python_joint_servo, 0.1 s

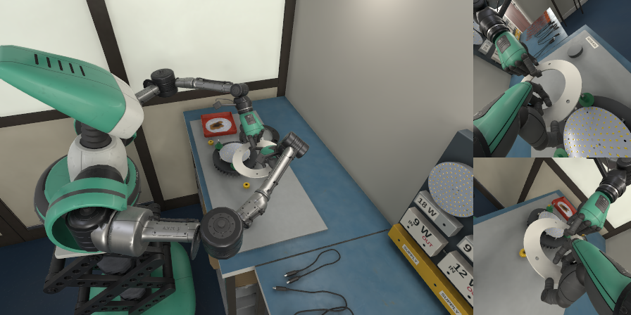R joints 99 25 -78 68 115 -78 -60, 581 -24 913, 1 1 -100, -18 98 0, 18, tips 17 24 107, 17 69 108, 6 45 63, -10 42 56, -22 41 51. L joints 105 50 -87 91 115 -66 -43, 557 126 913, 1 1 -100, -18 98 1, 18, tips 17 -23 107, 18 -68 108, 6 -45 63, -10 -42 57, -22 -41 51. Torso joints 167. Base. Camera 296 -664 1605, 19 72 -67, 96 -27 -1
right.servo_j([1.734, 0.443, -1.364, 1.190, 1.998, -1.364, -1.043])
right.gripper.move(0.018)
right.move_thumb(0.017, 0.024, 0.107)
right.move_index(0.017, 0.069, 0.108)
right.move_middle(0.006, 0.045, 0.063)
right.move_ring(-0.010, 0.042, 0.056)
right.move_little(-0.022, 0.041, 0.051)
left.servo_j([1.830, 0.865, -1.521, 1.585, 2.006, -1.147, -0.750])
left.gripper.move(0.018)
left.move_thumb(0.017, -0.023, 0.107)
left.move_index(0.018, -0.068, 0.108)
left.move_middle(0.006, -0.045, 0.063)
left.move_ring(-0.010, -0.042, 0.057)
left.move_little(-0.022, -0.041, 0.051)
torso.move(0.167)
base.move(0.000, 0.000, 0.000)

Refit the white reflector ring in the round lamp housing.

right.servo_j([1.731, 0.360, -1.365, 1.232, 1.967, -1.325, -0.961])
right.gripper.move(0.002)
right.move_thumb(0.017, 0.031, 0.104)
right.move_index(0.018, 0.061, 0.105)
right.move_ring(-0.011, 0.042, 0.056)
right.move_little(-0.021, 0.041, 0.051)
left.servo_j([1.823, 1.045, -1.509, 1.703, 2.027, -1.172, -0.774])
left.gripper.move(0.003)
left.move_thumb(0.017, -0.029, 0.105)
left.move_index(0.018, -0.058, 0.105)
left.move_middle(0.006, -0.045, 0.064)
left.move_ring(-0.011, -0.043, 0.057)
